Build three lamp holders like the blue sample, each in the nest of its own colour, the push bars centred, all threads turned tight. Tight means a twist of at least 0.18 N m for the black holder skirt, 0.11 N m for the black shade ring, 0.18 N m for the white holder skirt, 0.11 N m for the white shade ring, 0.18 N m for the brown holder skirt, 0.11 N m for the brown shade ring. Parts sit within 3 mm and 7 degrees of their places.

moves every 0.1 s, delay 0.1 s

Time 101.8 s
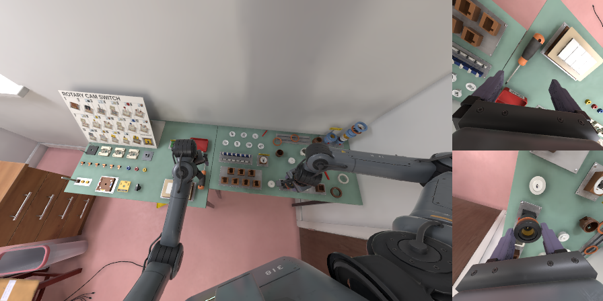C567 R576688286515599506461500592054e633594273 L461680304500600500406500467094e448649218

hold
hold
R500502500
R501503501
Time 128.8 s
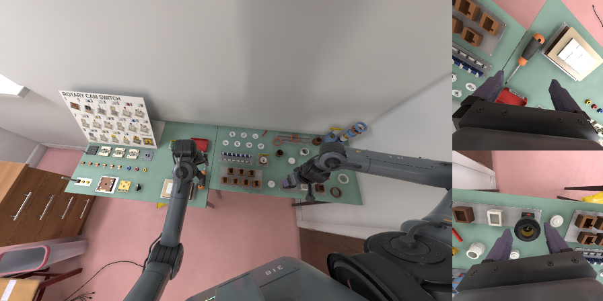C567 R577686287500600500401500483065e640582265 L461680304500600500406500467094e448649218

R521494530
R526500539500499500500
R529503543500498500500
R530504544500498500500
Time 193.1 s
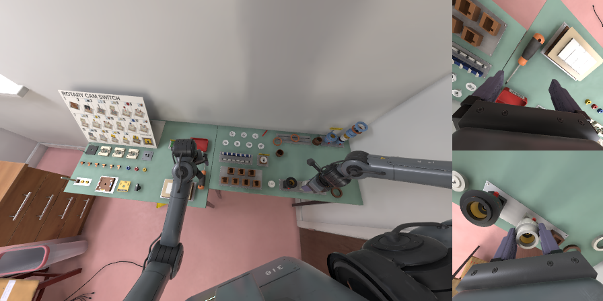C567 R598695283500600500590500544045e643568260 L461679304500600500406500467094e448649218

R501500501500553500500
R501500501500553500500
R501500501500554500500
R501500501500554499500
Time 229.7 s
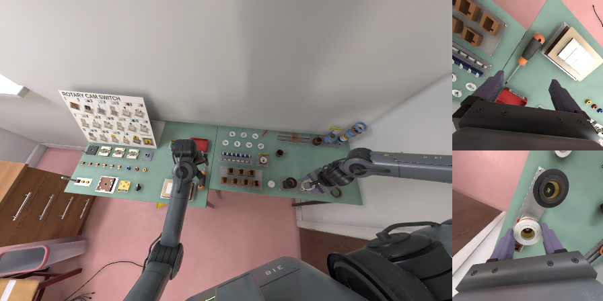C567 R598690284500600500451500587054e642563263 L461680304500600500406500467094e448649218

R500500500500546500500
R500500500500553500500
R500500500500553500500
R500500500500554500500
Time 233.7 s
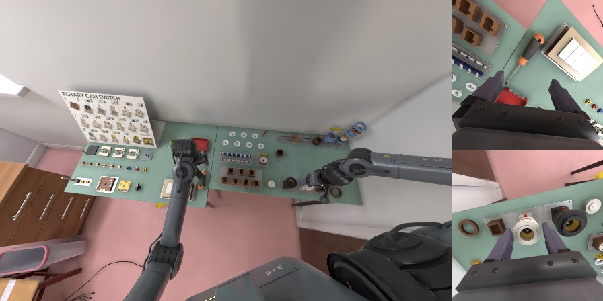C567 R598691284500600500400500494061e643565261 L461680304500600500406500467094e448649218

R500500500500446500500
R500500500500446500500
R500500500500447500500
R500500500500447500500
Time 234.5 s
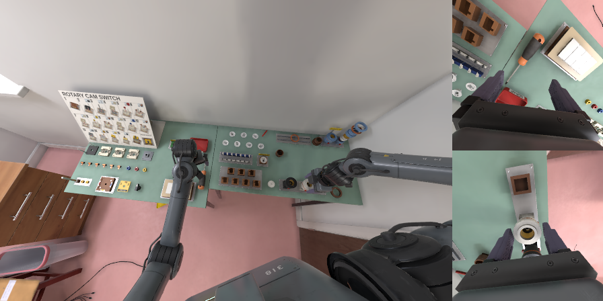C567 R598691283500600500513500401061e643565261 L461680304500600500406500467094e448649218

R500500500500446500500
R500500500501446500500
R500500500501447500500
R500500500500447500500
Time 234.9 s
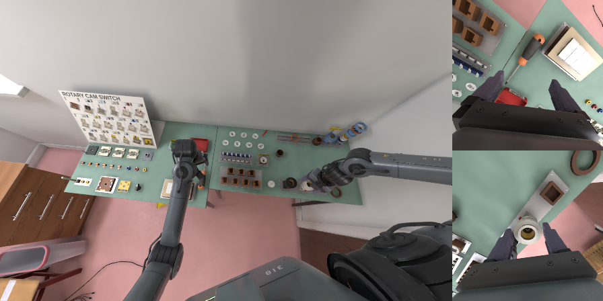C567 R600688284500600500581500441061e645562262 L463677305500600500405500468094e450646219

R500500500500446500500
R500500500500446500500
R500500500500446500500
R500500500500447500500
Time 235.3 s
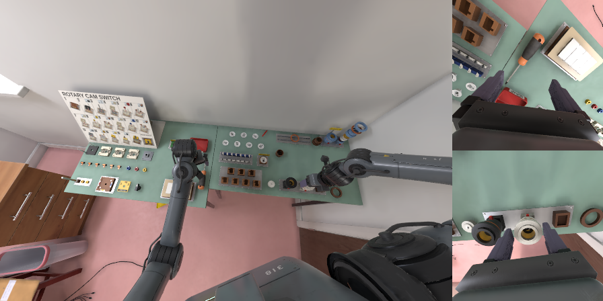C567 R600688284500600500598500519061e645561262 L463677305500600500405500468094e450646219

R500500500500447500500
R500500500500446500500
R500500500500446500500
R500500500500446500500
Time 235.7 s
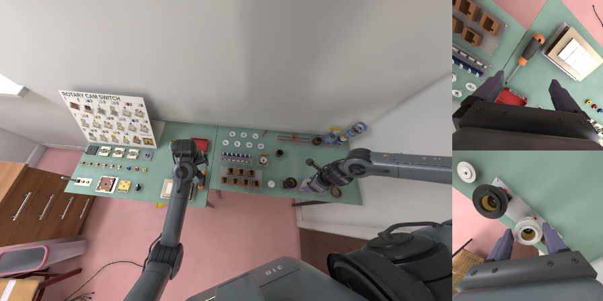C567 R598691283500600500561500579061e642564262 L461680304500600500406500467094e448649218

R500500500500447500500
R500500500500447500500
R500500500500450500483
R500500500500465500500
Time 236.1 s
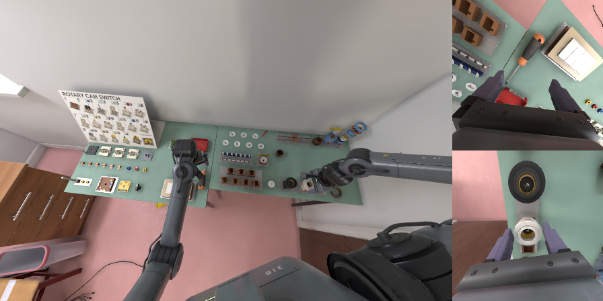C567 R598691283500600500484500599061e642564262 L461680304500600500406500467094e448649218

R500500500500482500500
R500500500500493500500
hold
hold
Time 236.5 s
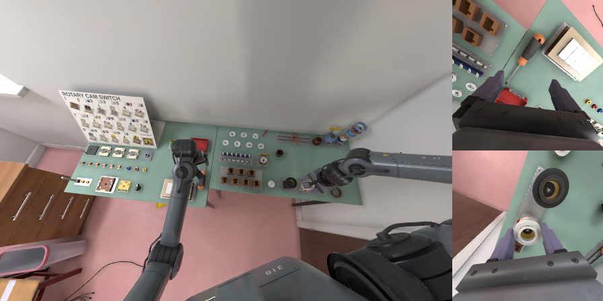C567 R598691284500600500451500587053e642564263 L461680304500600500406500467094e448649218

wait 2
R500500500500523500500
R500500500500546500500
R500500500500553500500
R500500500500553500500
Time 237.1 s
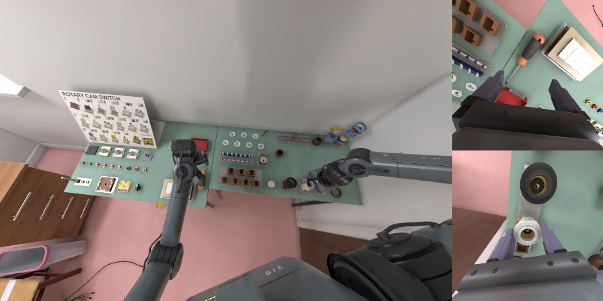C567 R598691284500600500494500600053e642564262 L461680304500600500406500467094e448649218

R500500500500554500500
R500500499500554500500
R500500499500553500500
R500500499500553500500
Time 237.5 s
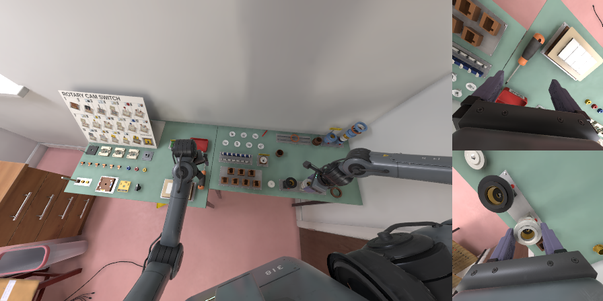C567 R600688284500600500569500573053e645562262 L463677305500600500405500468094e450646219

R500500499500554500500
R500500499499554501500
R499500499499553501500
R499500499499553500500
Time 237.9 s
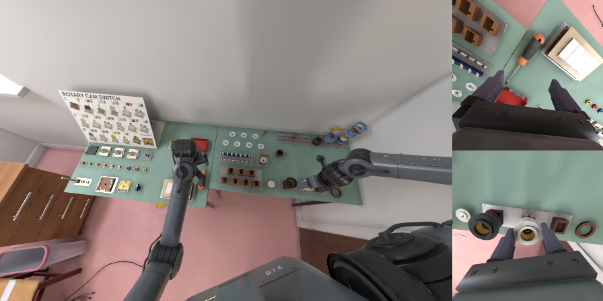C567 R600688284500600500600500499053e645562262 L463677305500600500405500468094e450646219

R499500499500554500500
R499501499500554501500
R499501499500554501500
R498500500499553501500
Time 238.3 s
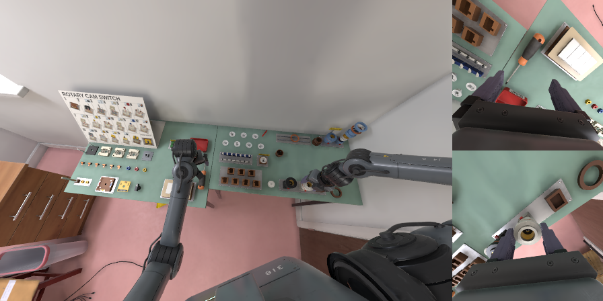C567 R601688284500600501568500427053e645562262 L464677305500600500405500468094e450646219

R498500500499553501500
R498500500500554501500
R498500500500554501500
R498500500500554501500
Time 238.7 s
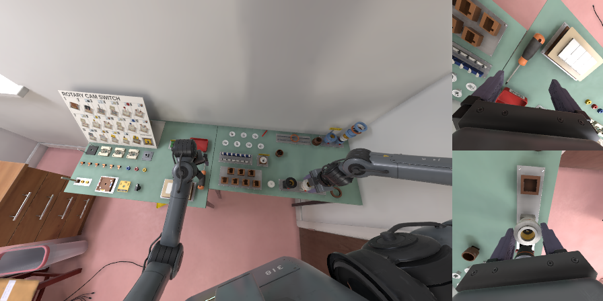C567 R601688284500600500493500400053e645562262 L463677305500600500405500468094e450646219

R498501501500554501500
R498501501500553501500
R499500501500553501500
R499500501500554500500
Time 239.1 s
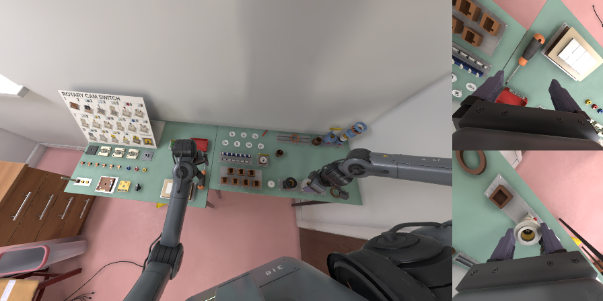C567 R598691283500600500423500436053e643566261 L461680304500600500406500467094e448649218

R499500501500554500500
R499500501501554500500
R500501501501553500500
R500501500500550501500
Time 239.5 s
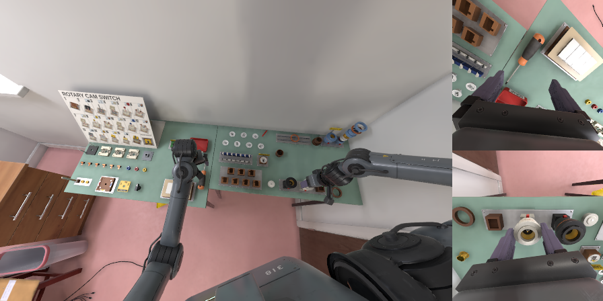C567 R598691283500600500401500513053e643566261 L461680303500600500406500467094e448649218

R500500500500535501500
R500500500500518500510
R500500500500507500508
hold
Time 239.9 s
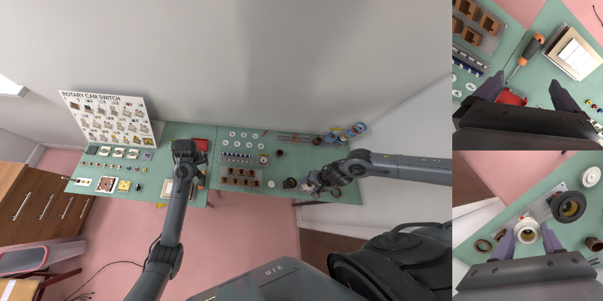C567 R598691283500600500416500555053e643566261 L461680304500600500406500467094e448649218

hold
hold
hold
R500500500500496500500
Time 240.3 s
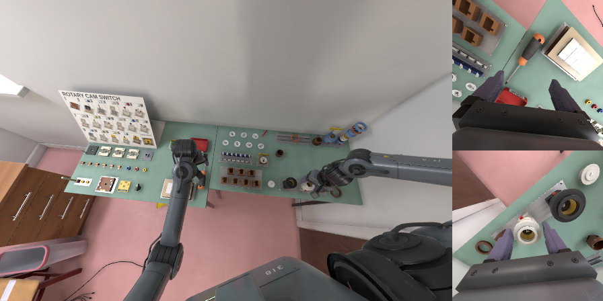C567 R598691283499600500416500555061e643566261 L461680304500600500406500467094e448649218

R500500500500479500500
R500500500500461500500
R500500500500454500500
R500500500500452500500
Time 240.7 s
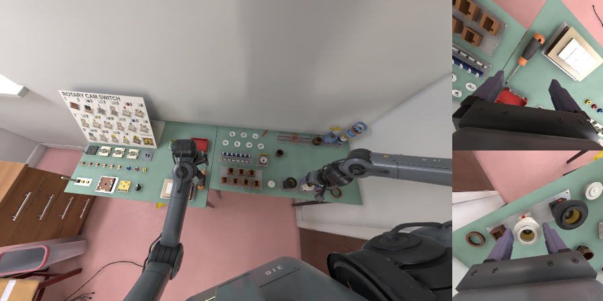C567 R598691283499600500402500518061e643566261 L461680304500600500406500467094e448649218

R500500500500452500500
R500500500501452500500
R500500500501452500500
R500500500500452499500
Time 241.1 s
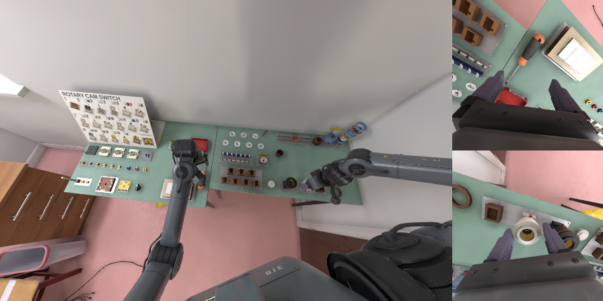C567 R600689284499600500415500448061e645562261 L463677305500600500405500468094e450646219

R500500500500452499500
R500500500500452500500
R500500500500451500500
R500500501500451500500
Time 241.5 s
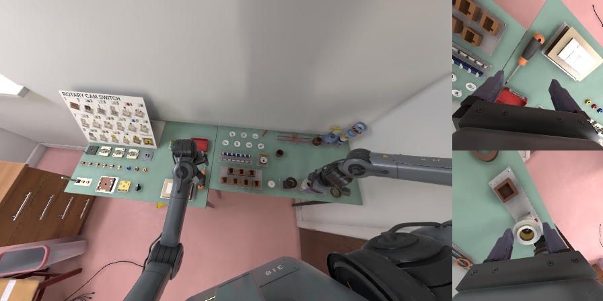C567 R600689284500600500472500404061e645563262 L463677305500600500405500468094e450646219

R500500500500452500500
R500500500500455500483
R500500500500468500500
R500500500500484500500
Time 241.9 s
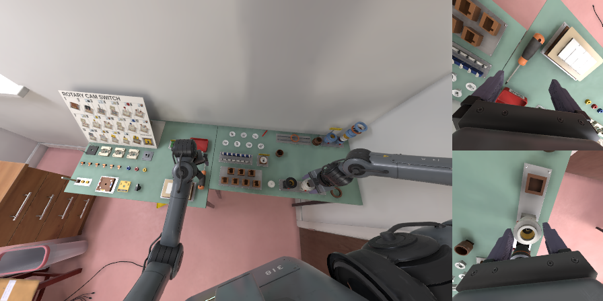C567 R600689284500600500539500408061e645563262 L463677305500600500405500468094e450646219

R500500500500494500500
hold
hold
hold
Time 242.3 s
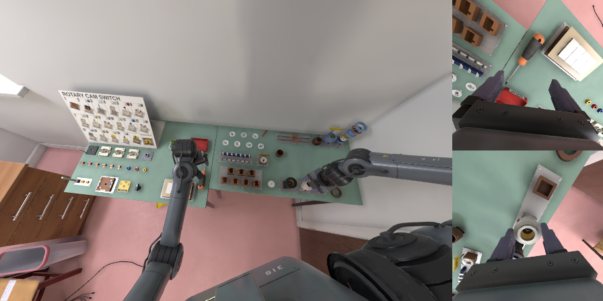C567 R598691284500600500548500412054e642565261 L461680304500600500406500467094e448649218

hold
R500500500500522500500
R500500500500545500500
R500500500500552500500
R500500500500552500500
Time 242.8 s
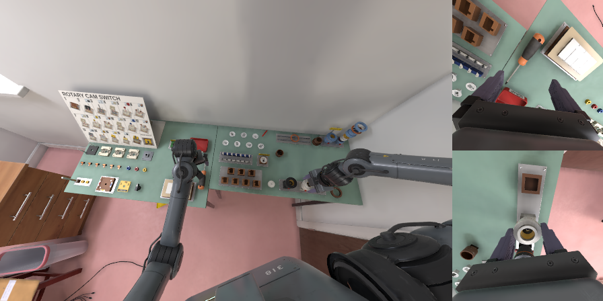C567 R598691284500600500497500400054e643565261 L461680304500600500406500467094e448649218

R500500500500552500500
R500501500500552500500
R500501499500552500500
R500500499500551500500
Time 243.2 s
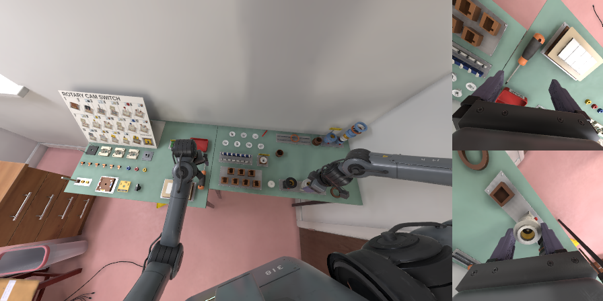C567 R600689284500600500426500433054e645563261 L463677305500600500405500468094e450646219

R500500499499540501500
R500500499499529501500
R500500499500524500500
R499500499500523500500
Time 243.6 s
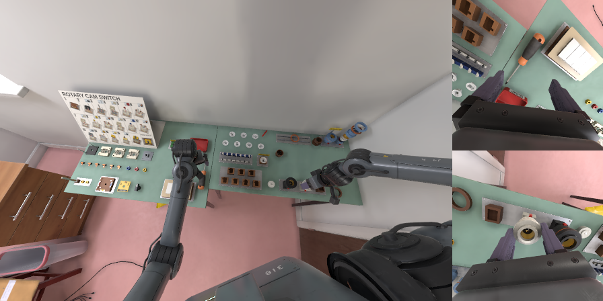C567 R600689284500600501403500477054e645563261 L463677305500600500405500468094e450646219

R499500499499523500500
R499500499499522501500
R499500500500515501500
hold
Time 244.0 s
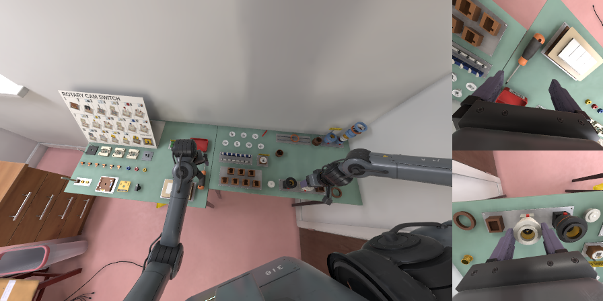C567 R600689284500600500400500504054e645563261 L463677305500600500405500468094e450646219

hold
R499500500500502500511
hold
hold
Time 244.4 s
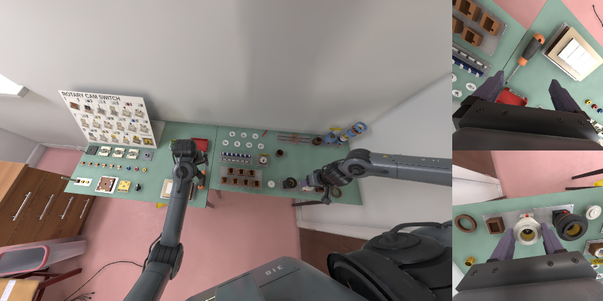C567 R600689284500600500400500505054e645563261 L463677305500600500405500468094e450646219

hold
hold
R501500500500500500500
hold
hold
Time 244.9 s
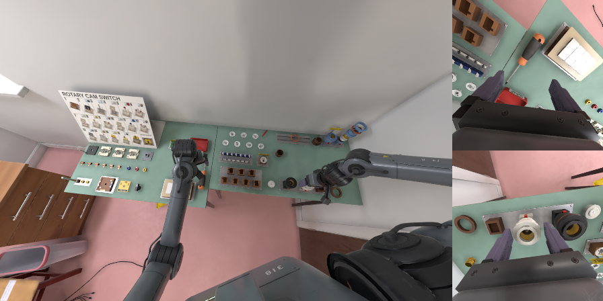C567 R598692283500600500400500506065e643566261 L461680304500600500406500467094e448649218

hold
R500488500
R499477502500500500488
R495477510
R490485519
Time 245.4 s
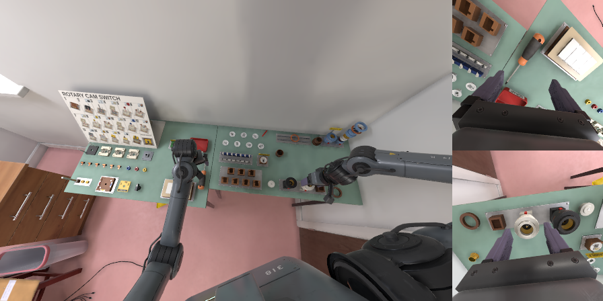C567 R597684285500600500400500506065e642560261 L461680304500600500406500467094e448649218

R483497530
R478508539500501500500
R475513545
R473514548500501500500e481568517
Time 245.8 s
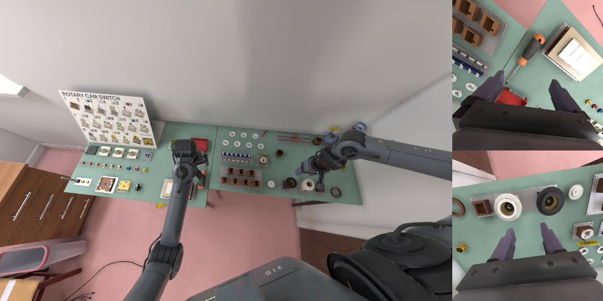C567 R591683302500600500400500507053e643578264 L463677305500600500405500468094e450646219

R473515548e472560523
R473515547500501499500e468544529
R476513544e468525532
R479512540e471513530
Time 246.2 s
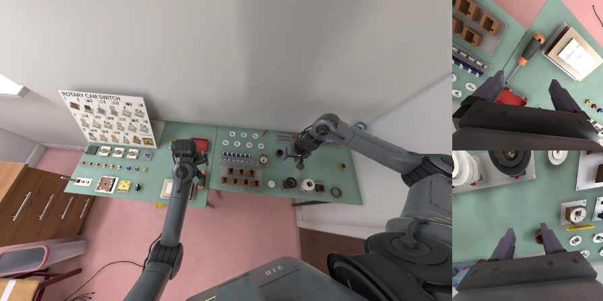C567 R576692322500600499400500508053e628601276 L461679303500600500406500467094e448649218

R486513528e479508520
R492513515501501500500
R497508505
hold
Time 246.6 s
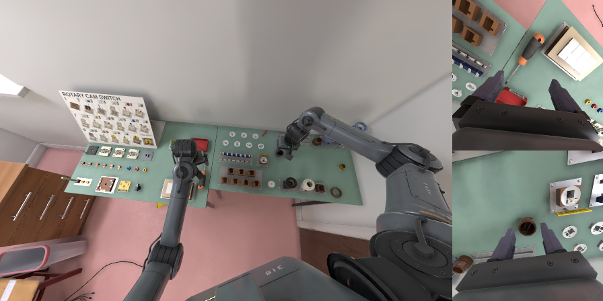C567 R575694331500600500400500509053e624601282 L463677305500600500405500468094e450646219

hold
R500500500
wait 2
R501507500
R501514499
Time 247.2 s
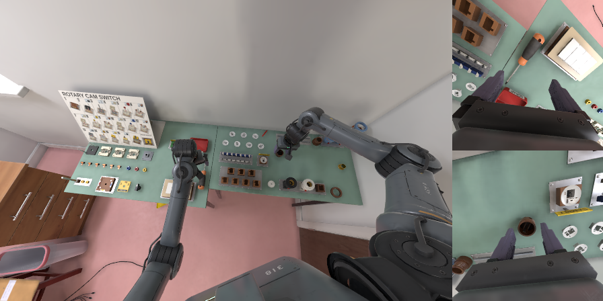C567 R572697330500600500400500509053e621604282 L461680304500600500406500467094e448649218

R501518499499500500500
R500518500
R500511500
R500504500
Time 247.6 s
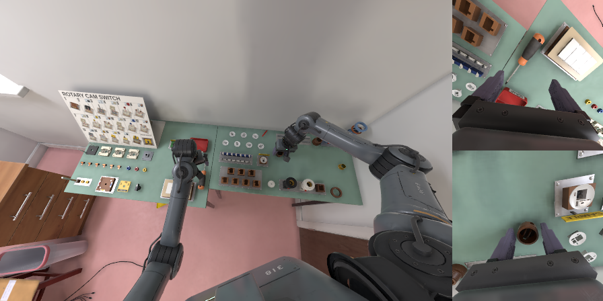C567 R572705330500600499400500509053e619607281 L461680304500600500406500467094e448649218

hold
R500500500500500500480
hold
hold
hold
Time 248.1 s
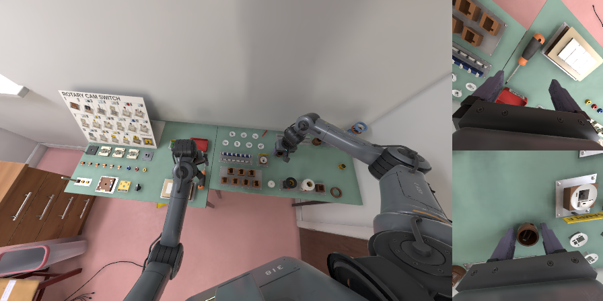C567 R575702331500600499400500509051e621605282 L463677305500600500405500468094e450646219

hold
hold
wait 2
R500488500500500500490
R500476500
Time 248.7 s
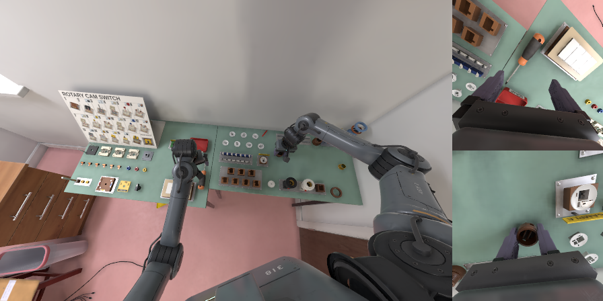C567 R573705330500600499400500509039e620607281 L461680303500600500406500467094e448649218

R500464501e509481503
R501458500500499500500e510472506
R504461497e512469504
R509471491500497500500e513472499
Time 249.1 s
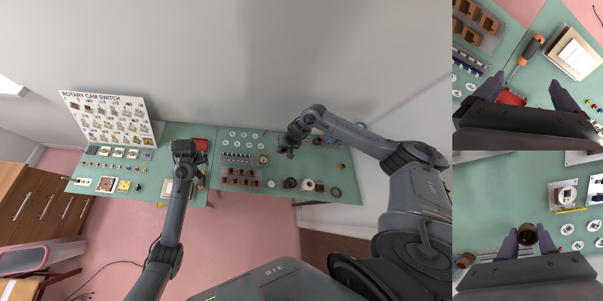C567 R573688330500600500400500508039e624596283 L461679304500600500406500467094e448649218

R516484482499494500500e518478489
R523493475499492500500e522479481
R530499468500490500500e526477473
R535500464500488500500
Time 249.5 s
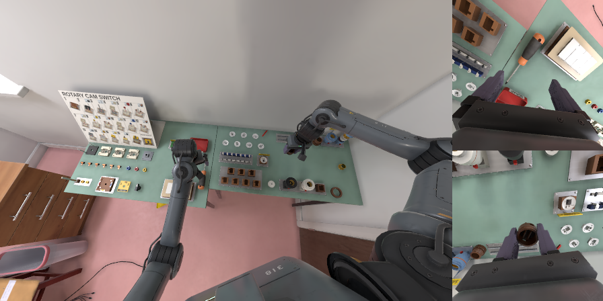C567 R584679322500600500400500499039e636583275 L463677305500600500405500468094e450646219

R536500462500487500500
R536499463500487500500
R536500463500488500500
R536500463500488501500
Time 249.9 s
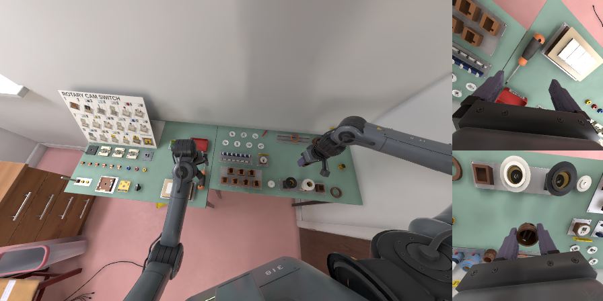C567 R597682305501600500402501479039e643571261 L461679304500600500406500467094e448649218

R536500463499487501500
R535500463500487500500
R531501467500489500500
R526504473500491500500
